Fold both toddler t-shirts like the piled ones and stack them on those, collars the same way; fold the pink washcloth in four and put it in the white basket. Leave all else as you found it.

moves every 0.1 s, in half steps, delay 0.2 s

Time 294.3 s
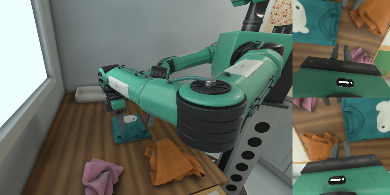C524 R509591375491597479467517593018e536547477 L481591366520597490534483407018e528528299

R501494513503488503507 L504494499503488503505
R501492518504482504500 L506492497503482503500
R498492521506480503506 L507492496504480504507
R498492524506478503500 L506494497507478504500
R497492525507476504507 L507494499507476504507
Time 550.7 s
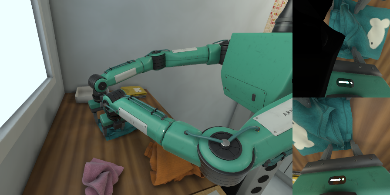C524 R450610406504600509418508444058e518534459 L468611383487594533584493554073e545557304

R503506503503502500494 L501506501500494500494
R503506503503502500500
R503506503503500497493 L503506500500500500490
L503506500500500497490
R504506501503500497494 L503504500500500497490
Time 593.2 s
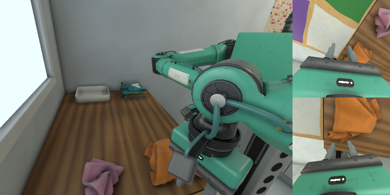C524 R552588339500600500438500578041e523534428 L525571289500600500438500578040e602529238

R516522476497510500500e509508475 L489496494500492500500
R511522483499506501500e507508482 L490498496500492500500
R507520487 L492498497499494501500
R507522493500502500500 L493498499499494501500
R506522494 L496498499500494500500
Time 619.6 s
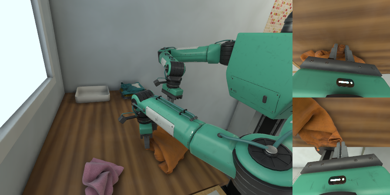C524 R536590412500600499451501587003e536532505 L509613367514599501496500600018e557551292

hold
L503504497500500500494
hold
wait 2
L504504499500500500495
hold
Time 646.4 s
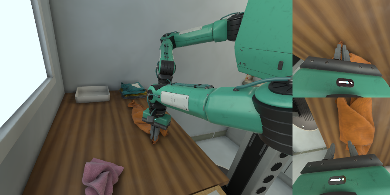C524 R526590419500600501405500470043e539509506 L516607371500600500414500551006e558523293

R513530465476498493500
R513534462473496493497
R512540463472496491500
R510542468473498493500
R507544479483498497500
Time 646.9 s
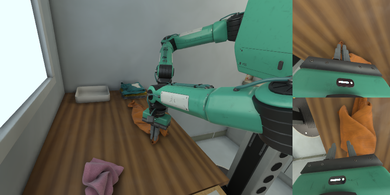C524 R528597411506598483405500468036e542515507 L516607371500600500414500551006e558523293

R504542487493500501500
R503538492497500503500e499516487
R501530496499502504500
R503518497
hold
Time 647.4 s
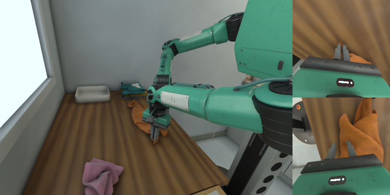C524 R529609407507596473406498467036e544521506 L516607371500600500414500551006e558523293

hold
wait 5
R501500499
R501502499
R503502497
R503502497
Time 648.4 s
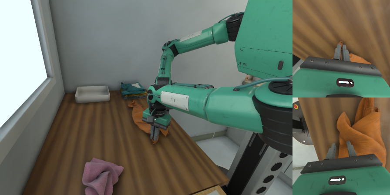C524 R529610407506596472405497468036e544521505 L516607371500600500414500551006e558523293

R503502497
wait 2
R501502499500500500495
hold
R504504499500500500495
hold
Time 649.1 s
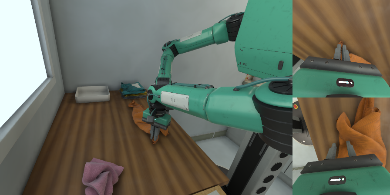C524 R529611407506596472405496468031e544522505 L516607371500600500414500551006e558523293

R506502500501500499497
hold
R503504500501500499496
hold
R504502499500500500494
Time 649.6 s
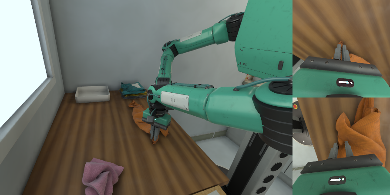C524 R529611406506596472405496468020e544522505 L516607371500600500414500551006e558523293

hold
R506504500501500499496
hold
R503504500500500500496
hold
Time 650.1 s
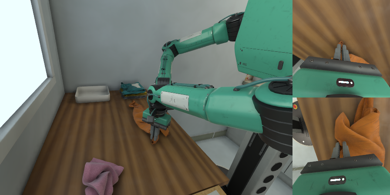C524 R529611406506596473405496468011e544522505 L516607371500600500414500551006e558523293

hold
R504502501
R504504501501500499500
R503504500
hold
hold
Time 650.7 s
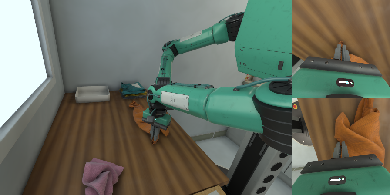C524 R529611406506596472405496468005e544522505 L516607371500600500414500551006e558523293

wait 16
R503502500
hold
R503504500
hold
hold
hold
hold
hold
hold
hold
hold
hold
hold
hold
hold
hold
R503502500
hold
R503504500
hold
hold
hold
hold
hold
hold
hold
hold
hold
hold
hold
hold
hold
hold
hold
R503496500
R503494500
R503488500
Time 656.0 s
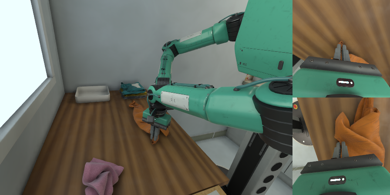C524 R529610406506596472405496468005e544522505 L516607371500600500414500551006e558523293

R501482499500500500495
R501474499
R500466500
R493454504501500501500
R486444506500500503500
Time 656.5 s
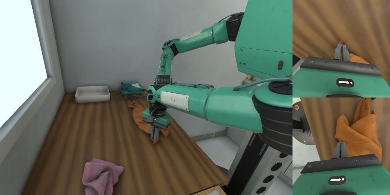C524 R528604407506596473405496468003e544519506 L516607371500600500414500551006e558523293

R480434506
R476426507500502503500
R470422510499502504500
R467426510e496460513
R463436508500500503500e493464507
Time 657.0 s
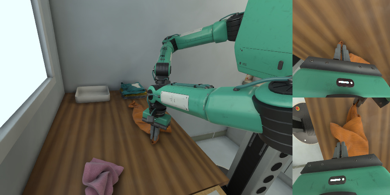C524 R522586409503596472405493469003e544511511 L516607371500600500414500551006e558523293

R460444505500502506500e493472501
R455454503500502508500e493480499
R446458500500502508500e490482496
R441462497501502510500e485484487
R434464495500502511500
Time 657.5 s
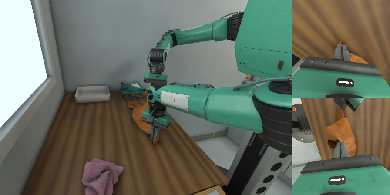C524 R511574410498596471405489470003e542504512 L516607371500600500414500551006e558523293

R428468492500502511500
R424470491500504511500
R424476491503504511500
R424480491501502513500
R427488491500502511500e479494470
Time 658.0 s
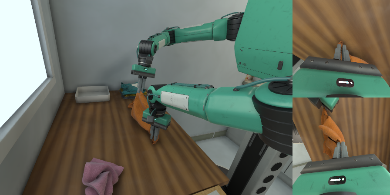C524 R491566409488595472406480472003e538501507 L516607371500600500414500551006e558523293

R431496492500502511500
R435504494501502513500
R436512492500502514500
R439524493497502514500
R441532494498502513500
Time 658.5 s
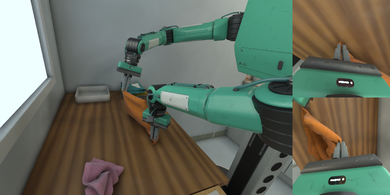C524 R472567407478594473408471473003e534501500 L516607371500600500414500551006e558523293

R442540495500504514500
R445544493500504514500
R449550494498502513500e489524463
R452550494500500511500
R453552495500502511500
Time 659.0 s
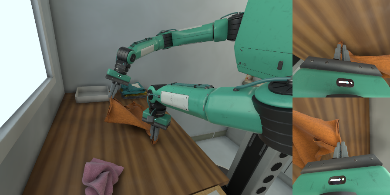C524 R455579406467590472412460476003e531507492 L516607371500600500414500551006e558523292

R456556495499502510500
R459552495499502510500
R463550497500502508500
R466548497500502508500
R470542496500502508500
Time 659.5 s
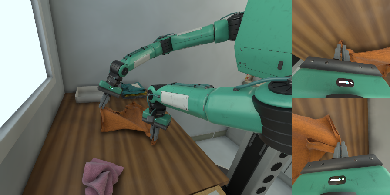C524 R444594405460587472414454477003e530515483 L516607371500600500414500551006e558523293

R483524497
hold
R500494500500500503500
R501494501
hold
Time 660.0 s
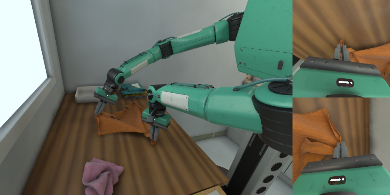C524 R441599404458586472416451478003e530519478 L516607371500600500414500551007e558523293

hold
R504502499 L504502499
R507506499 L504506499
R507510499501500499500 L504506499
R507510499 L503506500
R509512497 L504506501
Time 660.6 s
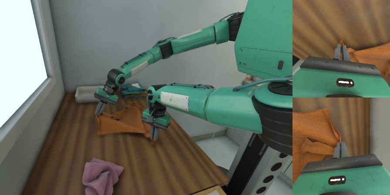C524 R442601404458586472415452477003e530520478 L516608371500600500414500551006e558523293

R508510500501500499510 L506506500
R507506501501500499504 L506504500
R506504500501500499507 L504504499500500500510
hold
R503500500500500500516 L503502497500500500519
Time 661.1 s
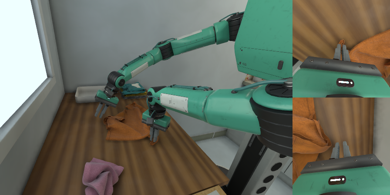C524 R443604404459587473415453477012e530521477 L516609371500600500414500551009e559524293

R503498503 L503500497
R503494503501502499504 L504498496500502500503
R503478503504508496500 L506488494500504500500
R501458504506514494504e486472494 L506476492500506500503
R503442506506516492500 L507462490500506500500
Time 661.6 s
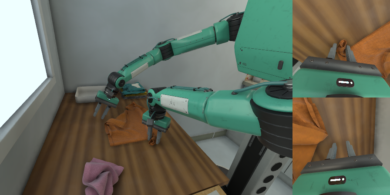C524 R443603405460588475414455478032e530520477 L516609370500600500415500552031e559524293

R501434507507518490503 L509454492500508500504
R503444506504520490500 L510452493500508500500
R504464507501524490500 L510456493500508500500
R507478510501528490500 L507464496500510500500e494476491
R511484511499530490500 L507472501500512500500
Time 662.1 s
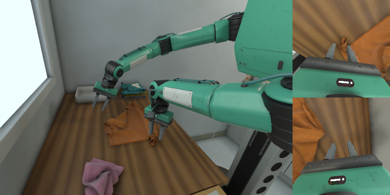C524 R443590407464592484408462490039e527512478 L518600368500600500418500557038e559519288

R517486517499532490500 L510478501500514500500
R522488523499534490500 L511478503500514500500
R528486523497532491500 L511478503500516500500
R532488527496532490500 L513480504500516500500
R537488531496532490500e505492525 L513482504500516500500
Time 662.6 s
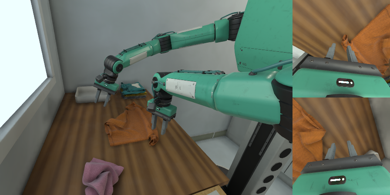C524 R446587411469595492406471518039e527511480 L520593369500600500425500566038e558515287

R542490531497532491500e505488528 L514482506500516500500
R546490536499532490500e511492534 L514482506500516500500
R551492537497532489500 L516482507500514500500
R556492540497532489500 L517484509500514500500
R558492541497532491500 L517486511500514500500
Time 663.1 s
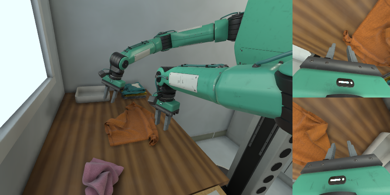C524 R458584420477597498414481548039e530509490 L523588370500600500437500577038e557512286

R561492544497530491500 L517486511500516500500
R563494544499528490500 L518486510500514500500
R565496546499528490500 L518488510500514500500
R565496546497528491500e528494545 L517490511500514500500
R565494546497528491500e531490548 L518492513500514500500
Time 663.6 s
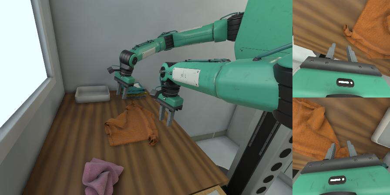C524 R472583431484599501428488568039e538508504 L527585373500600500446500584038e556511287

R565494546497526491500e532490547 L518492513500512500500
R565496546497524491500 L518494513500512500500
R565496546499524493500 L515494513500512500500
R565498543499522493500 L515496513500510500500e493492510
R562498540499522493500 L515496513500510500500
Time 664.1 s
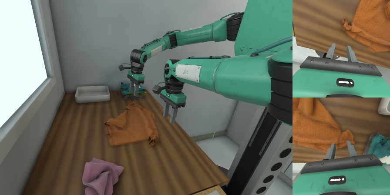C524 R488583443491600501446495584039e548506517 L531584377500600500457500590038e555510289

R558498539499520493500 L515496513500510500500
R556498537499518493500 L515496513500508500500
R551496534499516493500 L514496511500508500500
R544498530499514496500 L513498510500506500500
R528498517500508497500 L507498504501504501500
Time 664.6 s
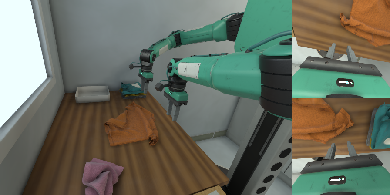C524 R505583455498600500463499593039e558503528 L534583381500600499465501594038e553509292

R513498507
L501498499
R500498497500500500500
hold
hold
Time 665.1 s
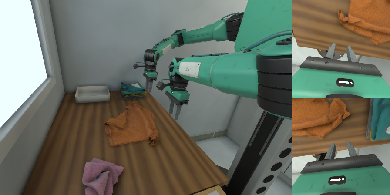C524 R508583458500600500466499594039e561503530 L535583382500600500467500594038e553509292

hold
L503498500
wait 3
L499502501500506500500
L491504506500514500500
L487504507500518500500
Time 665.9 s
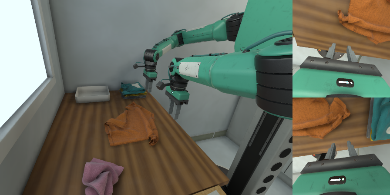C524 R508583458499600500466500594039e561503530 L535583382500600500468500595038e553509293

L486504508501518501503
L486506508501520501500
L484506510501522501500
L482506510501522501500
L483506511501524501500
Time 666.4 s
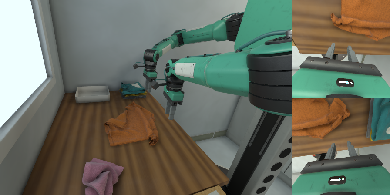C524 R508583458499600500466500594039e561503530 L530585385499600500488499599041e552509296

L483508511500526503500
L480508511500528503500
L480508511501528501500e493494518
L480508511501528501500
R504498499 L480510511503530503500
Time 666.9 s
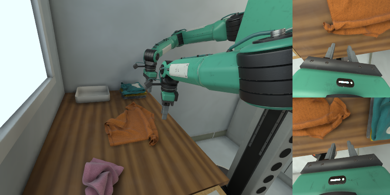C524 R508583458499600500466500594039e561503530 L525587388498600501510499600041e550509300

L483510511503530503503
L483510511501532501500
L483510511501532501500
L482512510500532503500
L483512511501534504500
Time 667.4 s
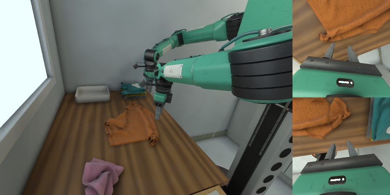C524 R508583458499600500466500594039e561503530 L519591392498600503540498592044e549509305

L484510510503534503500e494498520
L486512508501534501500
L487512507501534501500
L489512508501534501503
L490510507501534504500
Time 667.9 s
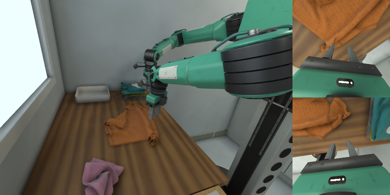C524 R508583458499600500466500594039e561503530 L515594394497600505564498577044e548509309

L490512507501534504500
L493512504501534501500
L493512504501534501500
L496512504501534501500
L497512503501532501500e500500508
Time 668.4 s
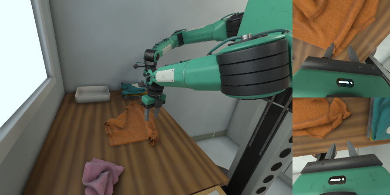C524 R508583458499600500466500594039e561503530 L512598396497600507586499550047e548511312

L499512501501526501500
L499512499500520503500
L501512499501512501500
L500510500
L500510500
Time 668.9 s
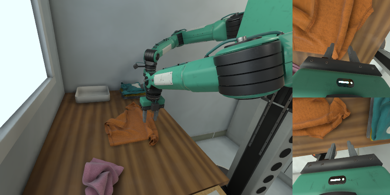C524 R508583458499600500466500594039e561503530 L511602397498600508594499533047e548512313

L501512499
L501512499
L501510499
L501510499
L503510500
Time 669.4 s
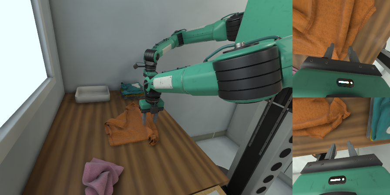C524 R508583458499600500466500594039e561503530 L510605397498600508594499533047e549514314

L503510500
L501508499
L501506499
L501506499
L501506499
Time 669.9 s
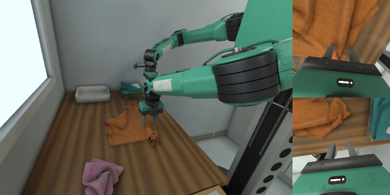C524 R508583458499600500466500594039e561503530 L510608397498600508594499533047e549516315

L501506499
hold
hold
hold
L503498497499500501491
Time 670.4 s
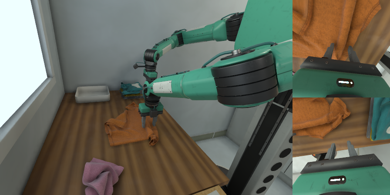C524 R508583458499600500466500594039e561503530 L510609397498600508594499533047e550517315

L501498499499500501482
L503498500
L503498500501500501490
hold
L503498497500500500491
hold
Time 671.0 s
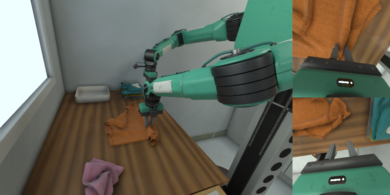C524 R508583458499600500466500594039e561503530 L510609397497600508594500533019e550517315

L501496499500500500495
L501496499501500501495
hold
L501498499500500500500
hold
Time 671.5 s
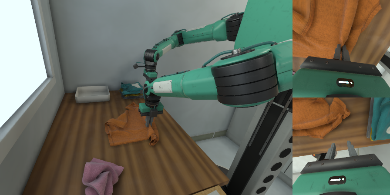C524 R508583458499600500466500594039e561503530 L510609397497600508594500533006e550517315

L503498500500500500490
hold
hold
hold
L501496499
